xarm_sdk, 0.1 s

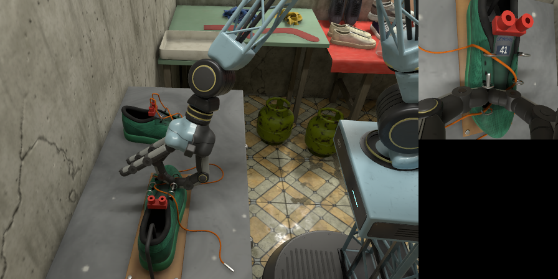R 618 162 82, 30 34 -89, 95 -5 30, 0, tips 0 -12 159, 30 119 162, 0 8 162, -30 119 162. Camera 481 700 701, 7 -75 -65, -99 -10 1
arm.set_servo_cartesian([618.0, 161.5, 82.1, 161.6, -19.7, 93.3])
arm.set_gripper_position(0)
arm.move_thumb(0.0, -11.7, 159.3)
arm.move_index(30.3, 118.8, 162.1)
arm.move_middle(0.0, 7.9, 161.9)
arm.move_ring(-30.3, 119.0, 162.0)

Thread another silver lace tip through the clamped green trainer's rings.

arm.set_servo_cartesian([616.5, 167.4, 85.9, 161.6, -19.6, 93.3])
arm.move_thumb(0.0, -7.7, 156.7)
arm.move_index(30.3, 116.8, 163.8)
arm.move_middle(0.0, 0.9, 158.4)
arm.move_ring(-30.3, 116.0, 164.0)
